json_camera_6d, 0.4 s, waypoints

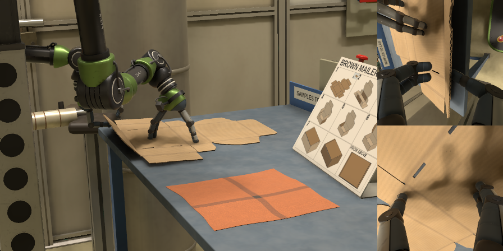R -48 34 1968, 3 97 25, -91 -8 40, 126, tips 0 -75 145, 12 75 146, -12 74 146. L -238 -13 2044, 69 67 25, -71 70 8, 29, tips 0 23 130, 12 -22 130, -12 -23 131. Base. Camera 536, -4 -97 -25
{"right": {"position": [-0.048, 0.034, 1.968], "rotation": [-0.406, 0.242, -0.881, -0.913, -0.079, 0.400], "gripper": 0.126, "thumb": [0.000, -0.075, 0.145], "index": [0.012, 0.075, 0.146], "middle": [-0.012, 0.074, 0.146]}, "left": {"position": [-0.238, -0.013, 2.044], "rotation": [0.120, 0.239, -0.964, -0.710, 0.699, 0.085], "gripper": 0.029, "thumb": [0.000, 0.023, 0.130], "index": [0.012, -0.022, 0.130], "middle": [-0.012, -0.023, 0.131]}, "base": [0.000, 0.000, 0.000]}

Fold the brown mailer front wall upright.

{"right": {"position": [-0.048, 0.041, 1.966], "rotation": [-0.396, 0.235, -0.888, -0.917, -0.047, 0.396], "gripper": 0.117, "thumb": [0.000, -0.075, 0.145], "index": [0.012, 0.066, 0.150], "middle": [-0.012, 0.068, 0.148]}, "left": {"position": [-0.218, -0.030, 2.051], "rotation": [0.028, 0.250, -0.968, -0.718, 0.679, 0.155], "gripper": 0.014, "thumb": [0.000, 0.018, 0.127], "index": [0.012, -0.022, 0.130], "middle": [-0.012, -0.022, 0.131]}, "base": [0.000, 0.000, 0.000]}
